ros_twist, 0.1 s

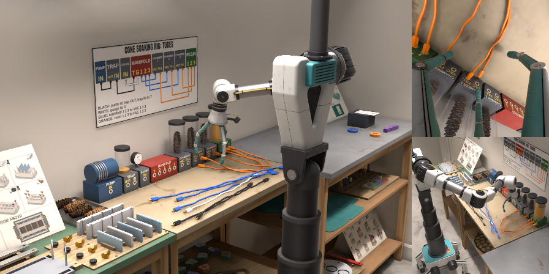R 648 -322 911, 16 2 -99, -16 99 -1, 138, tips 0 -79 199, 68 40 200, -62 29 202. Base. Camera -890 1452 1634, 64 -72 -26, -75 -66 0

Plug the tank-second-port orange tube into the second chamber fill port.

twist: {linear: {x: -0.065, y: 0.065, z: 0.001}, angular: {x: -0.08, y: 0.22, z: 0.54}}
gripper: {position: 0.174}
thumb: {thumb_x: 0.000, thumb_y: 0.000, thumb_z: 0.000}
index: {index_x: 0.000, index_y: 0.000, index_z: 0.000}
middle: {middle_x: 0.000, middle_y: 0.000, middle_z: 0.000}
cmd_vel: {linear: {x: 0.000, y: 0.000}, angular: {z: 0.00}}
